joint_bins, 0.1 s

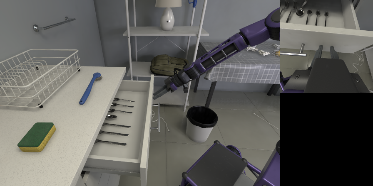R joints 45 59 49 106 28 5 -95, 624 58 42, 52 52 -68, 71 -71 0, 26. Torso joints 55. Camera 133 540 534, 66 -50 -57, -62 -79 -3

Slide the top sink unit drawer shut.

116 131 125 117 129 129 132 83 128
